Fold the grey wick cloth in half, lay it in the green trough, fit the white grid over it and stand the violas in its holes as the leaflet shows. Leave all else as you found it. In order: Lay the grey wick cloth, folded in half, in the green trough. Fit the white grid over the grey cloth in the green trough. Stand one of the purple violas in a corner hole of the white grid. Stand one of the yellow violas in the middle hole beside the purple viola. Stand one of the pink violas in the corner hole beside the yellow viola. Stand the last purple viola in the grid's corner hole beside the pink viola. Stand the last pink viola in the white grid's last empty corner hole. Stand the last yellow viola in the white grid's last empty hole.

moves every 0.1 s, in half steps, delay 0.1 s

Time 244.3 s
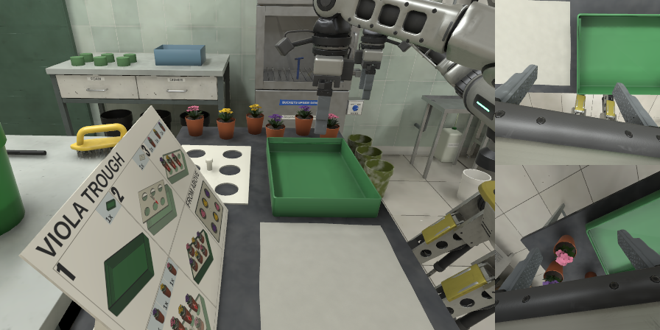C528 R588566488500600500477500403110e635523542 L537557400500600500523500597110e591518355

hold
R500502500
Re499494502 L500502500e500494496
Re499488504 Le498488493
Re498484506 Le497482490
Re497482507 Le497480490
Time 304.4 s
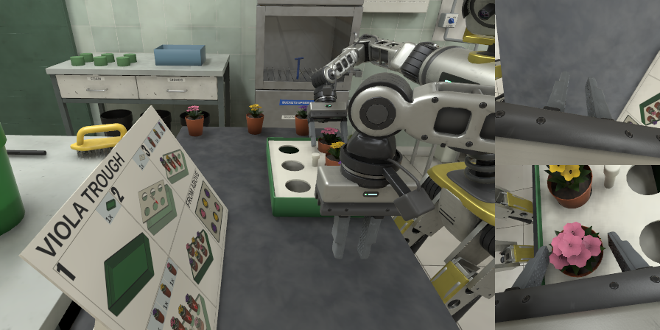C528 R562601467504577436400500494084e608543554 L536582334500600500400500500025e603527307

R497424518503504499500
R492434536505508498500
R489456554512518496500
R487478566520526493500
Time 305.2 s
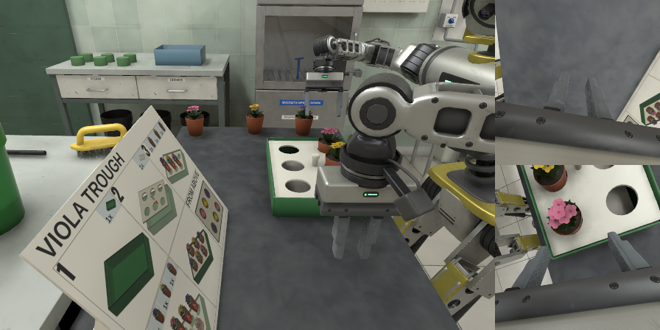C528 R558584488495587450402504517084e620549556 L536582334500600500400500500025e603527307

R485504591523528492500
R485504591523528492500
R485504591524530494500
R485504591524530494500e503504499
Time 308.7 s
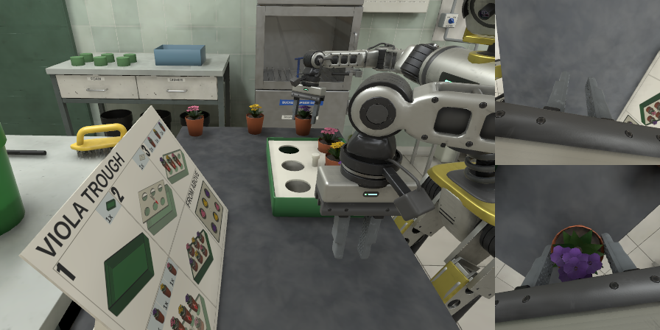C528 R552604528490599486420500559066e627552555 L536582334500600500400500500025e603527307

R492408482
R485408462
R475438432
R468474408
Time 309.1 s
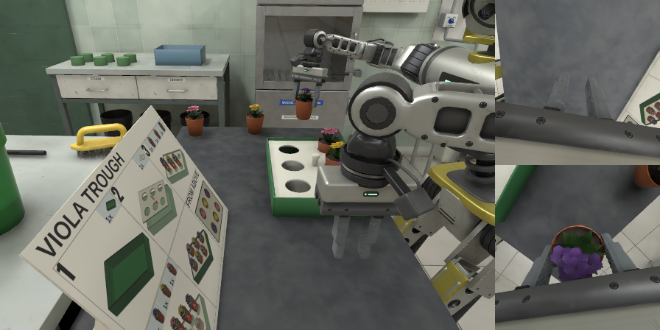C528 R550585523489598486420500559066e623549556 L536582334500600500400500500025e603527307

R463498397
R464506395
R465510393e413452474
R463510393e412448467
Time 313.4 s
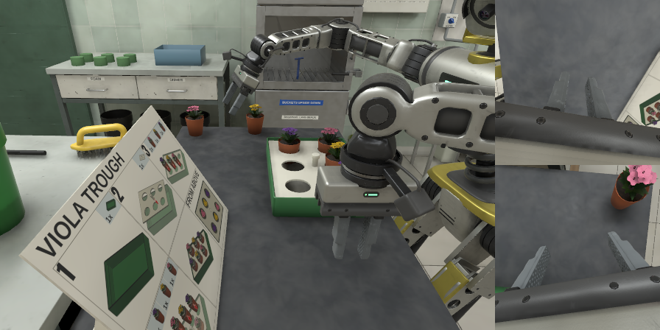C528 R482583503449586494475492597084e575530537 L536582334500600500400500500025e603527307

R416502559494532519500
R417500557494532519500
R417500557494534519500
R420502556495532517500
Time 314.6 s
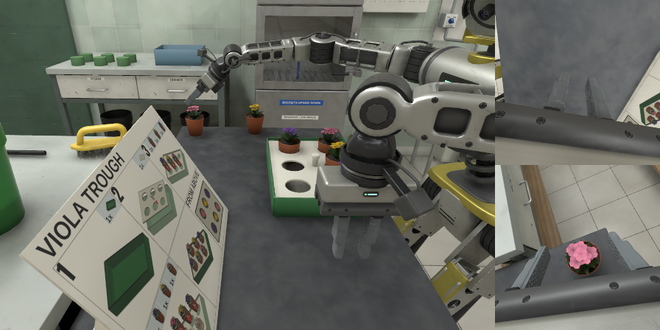C528 R450584526431571514519500598081e560539519 L536582334500600500400500500025e603527307

R501560498
R500562500500500500496
R498560499
R498552499
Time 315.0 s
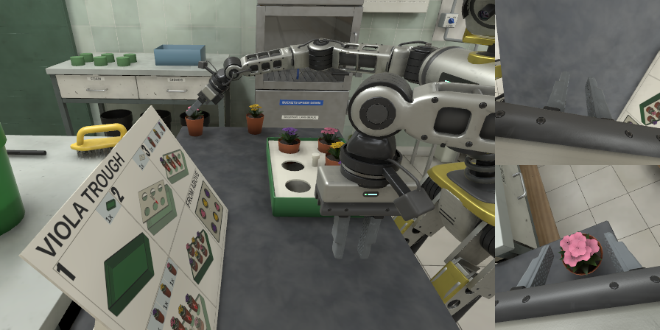C528 R450595526431571514519500598074e559544518 L536582334500600500400500500025e603527307

R501532498
hold
hold
R500498500500500500497
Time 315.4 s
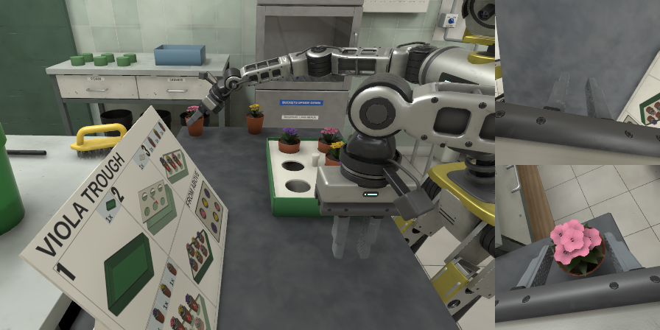C528 R450602526431571514519500598074e558548517 L536582334500600500400500500025e603527307

hold
R500500500500500500497
hold
R500500500500500500497
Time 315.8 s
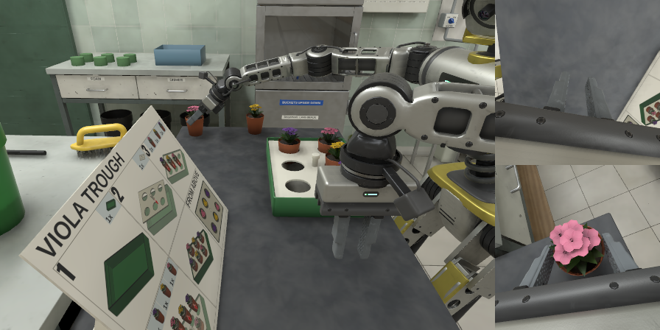C528 R450602526431571514519500598069e558548517 L536582334500600500400500500025e603527307

hold
R500500500500500500497
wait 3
R498466499
R501430498
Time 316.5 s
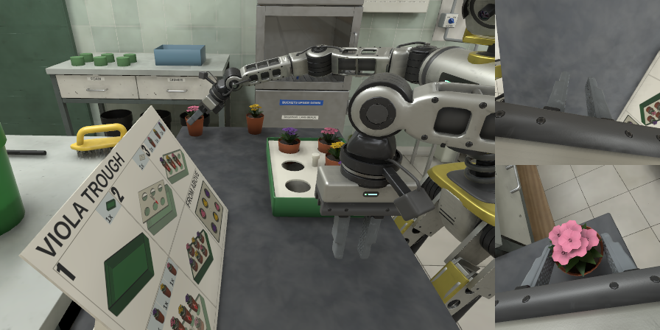C528 R450602526431571514520500598066e558548517 L536582334500600500400500500025e603527307

R510406487
R520408471500496500500
R537432446500482500500e532450545
R554464424501470498500e542462551
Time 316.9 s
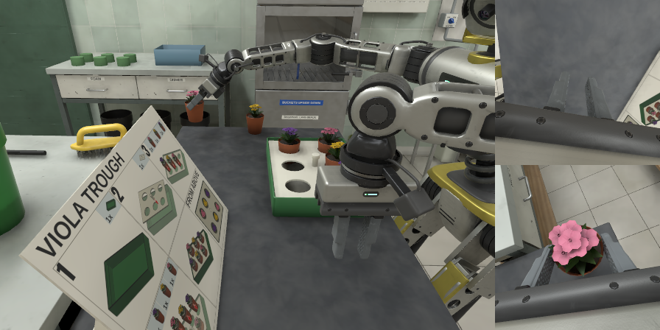C528 R452585523430571513518500598066e561538522 L536582334500600500400500500025e603527307

R563488411500466500500e541478549
R564498405500468500500e536488538
R565500401500468500500e528490528
R567500402500468500500
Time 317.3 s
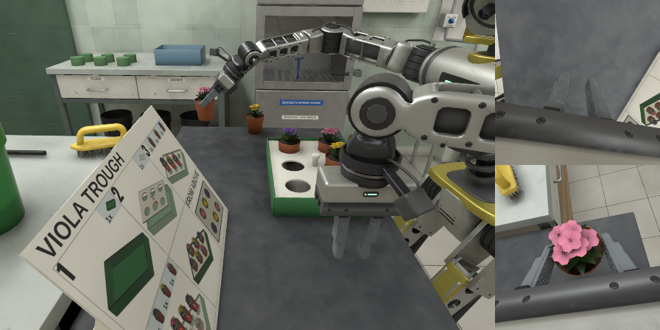C528 R464580505429571497496500600066e570532532 L536582334500600500400500500025e603527307

R568500404498468499500
R568500404498466499500
R567500402500466500500
R567502402500468500500e504494501
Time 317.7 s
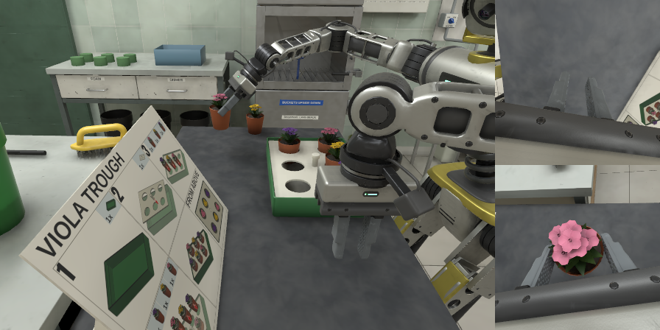C528 R479580484432571481473500596066e575531536 L536582334500600500400500500025e603527307

R569502403498468499500e499492497
R568500404498468499500
R570500405500468500500
R570500405500468500500
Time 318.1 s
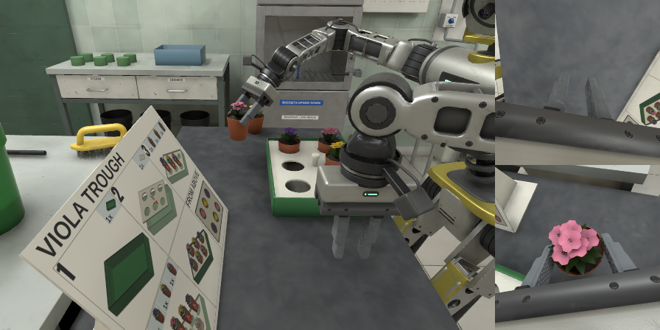C528 R494580464438571465451500587066e575530536 L536582334500600500400500500025e603527307

R569498407500468500500e484488481
R569500407501468498500
R570500405501468498500
R570502405498468499500
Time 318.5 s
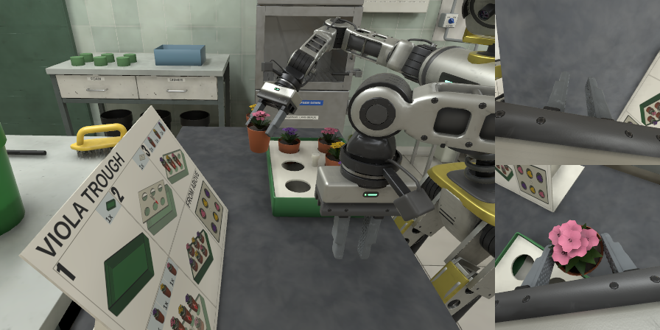C528 R509580444448571452432500573066e571529532 L536582334500600500400500500025e603527307

R571508408498468499500e470494462
R568514411500468500500e467498459
R561522421500470500500e468500455
R550526438500474500500
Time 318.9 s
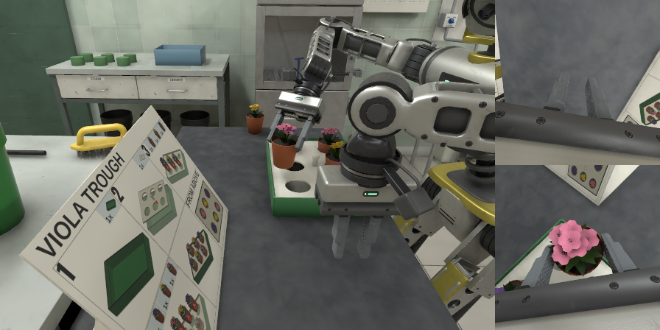C528 R524582424461571441416500555066e565528524 L536581334500600500400500500025e603527307

R529516464
R510504487498496499500
R500500500
hold
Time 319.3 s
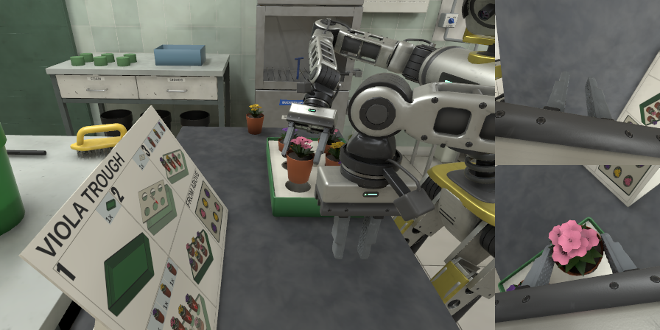C528 R531586415469571437411500545066e561529518 L536582334500600500400500500025e603527307

hold
hold
R500524500
R499550502
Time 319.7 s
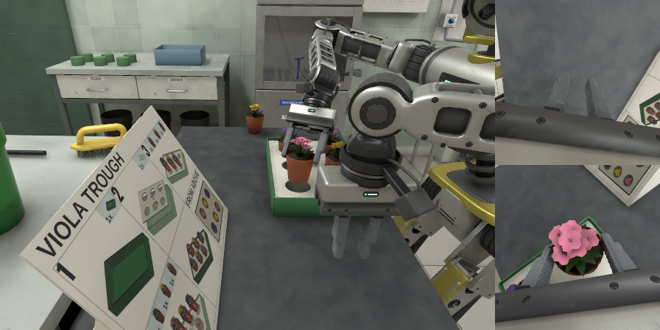C528 R530586415469571437411500545066e561529519 L536582334500600500400500500025e603527307

R501560503
R500552500
R500538500
R500526500500500500518e497512497
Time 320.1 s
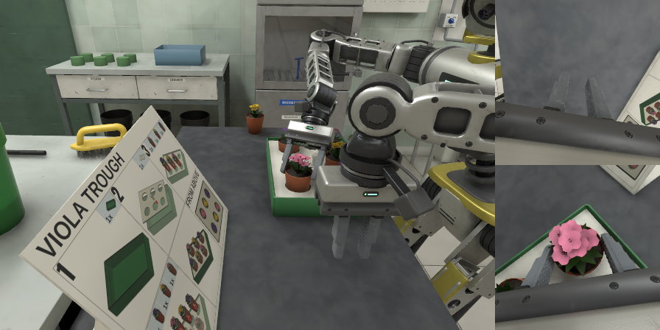C528 R531598415469571437411501545066e559537518 L536582334500600500400500500025e603527307

R502514501
hold
hold
hold
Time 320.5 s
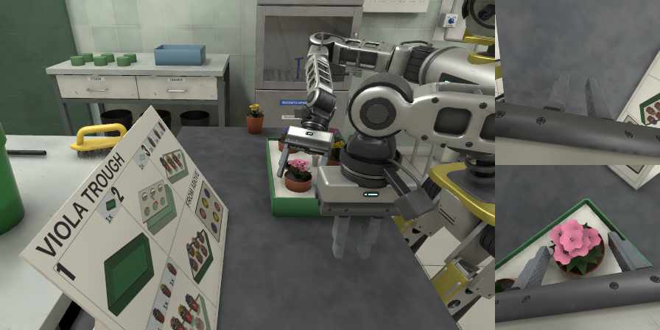C528 R531600415469571437411501545084e559538518 L536582334500600500400500500025e603527307

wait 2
R498468499
R497434501
R497414514e519440516
R495414530503502499500
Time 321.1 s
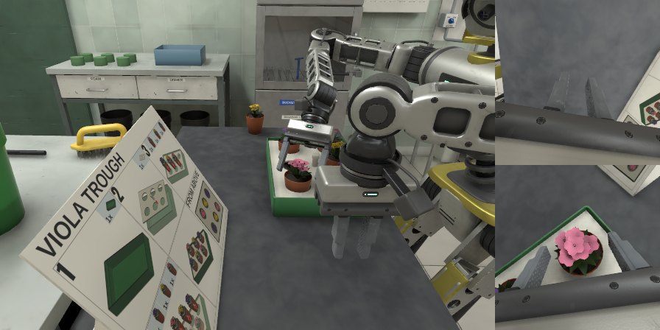C528 R530594415469571437411501545084e560534518 L536582334500600500400500500025e603527307

R489438556507510492500
R482468579510520485500
R477490596512526481500
R476502604514526482500e542494547
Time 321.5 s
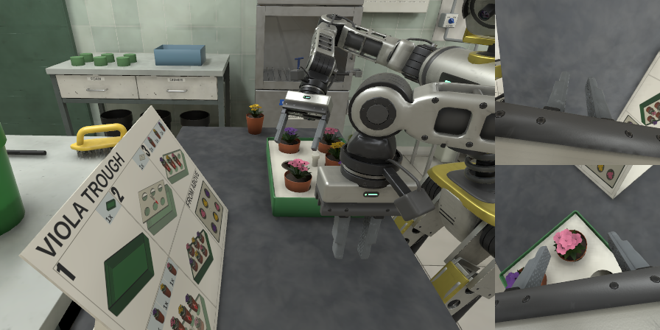C528 R528580427468575442414503552084e567525526 L536582334500600500400500500025e603527307

R477508607514524482500
R479508608514524482500
R478510610514524482500
R477508607514524482500
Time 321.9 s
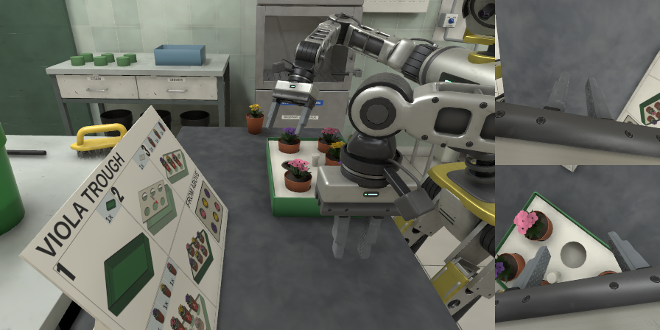C528 R523581449470584456426508567084e576526536 L536582334500600500400500500025e603527307

R477508607514524482500
R479508608513524484500e527500519
R479508608513524484500
R479504608514524482500
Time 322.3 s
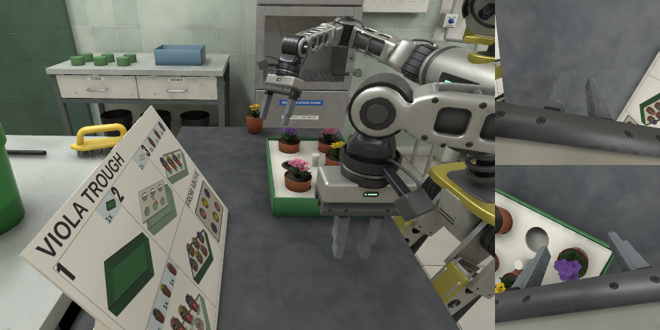C528 R518583473475592469441510580084e582528541 L536582334500600500400500500025e603527307

R479506608514526482500
R479506606516524483500
R479508606516524483500
R479506608514524482500
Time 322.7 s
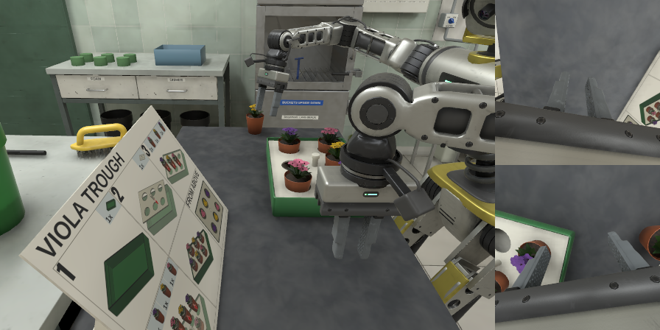C528 R514584496483597482458509590084e585529543 L536582334500600500400500500025e603527307

R481506608513524484500e488492491
R482504605513524484500
R481502598515524484500
R483504586512520485500
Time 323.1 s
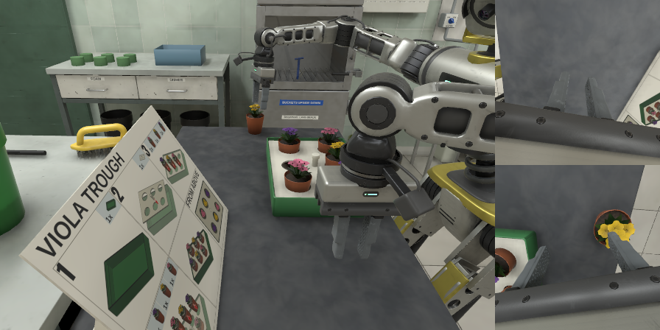C528 R509585519494600494475505597084e583528542 L536582334500600500400500500025e603527307

R490502552507512492500
R497502518
R499500502
hold
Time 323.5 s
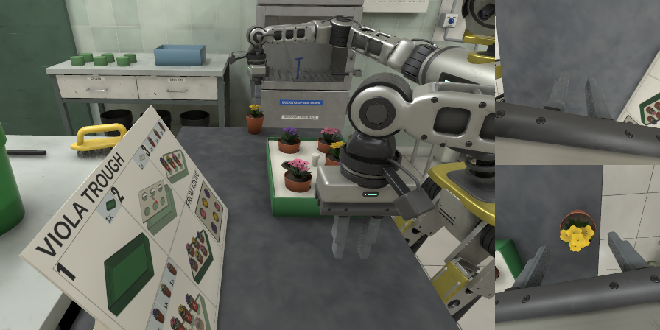C528 R507586531500600499485501599084e579528539 L536582334500600500400500500025e603527307

hold
hold
R500522500500500500497
R500546500
R500562500
